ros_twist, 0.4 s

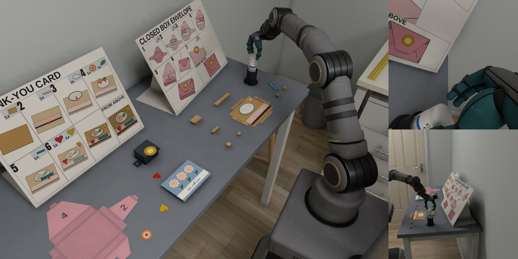R 501 -406 128, 0 0 -100, 80 -60 0, 39, tips 13 13 104, 18 65 105, 4 65 105. Base. Camera 129 651 765, 38 -62 -69, -85 -52 0

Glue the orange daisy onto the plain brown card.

twist: {linear: {x: -0.001, y: -0.001, z: 0.005}, angular: {x: 0.00, y: 0.00, z: 0.00}}
gripper: {position: 0.039}
thumb: {thumb_x: 0.000, thumb_y: 0.000, thumb_z: 0.000}
index: {index_x: 0.000, index_y: 0.003, index_z: 0.000}
middle: {middle_x: 0.000, middle_y: 0.000, middle_z: 0.000}
cmd_vel: {linear: {x: 0.000, y: 0.000}, angular: {z: 0.000}}
